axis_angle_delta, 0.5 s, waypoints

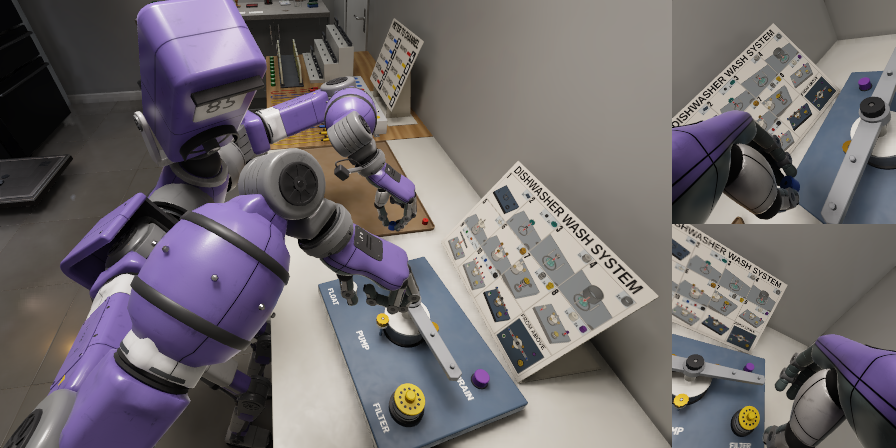R 421 -239 331, 0 0 -100, 100 0 0, 39, tips 15 20 125, 24 74 126, 6 74 126, -10 40 66. L 466 62 212, 0 0 -100, -99 14 0, 11, tips 15 -34 124, 24 -60 125, 7 -59 126, -10 -42 58. Base. Camera 402 -534 730, -8 74 -66, 99 10 -1

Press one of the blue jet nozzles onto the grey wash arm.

right position: 0.0 0.0 0.1; gripper: 4.0; thumb: 0.0 0.0 0.0; index: 0.0 0.0 0.0; ring: 0.0 0.0 0.0
left position: -2.1 -2.0 -0.6; rotation: -0.04 0.02 -1.00 8.0; gripper: 0.0; thumb: 0.1 -0.7 -0.2; index: -0.1 0.4 -0.1; middle: 0.0 0.4 -0.1; ring: 0.0 -0.1 -0.1
base: 0.0 0.0 0.0
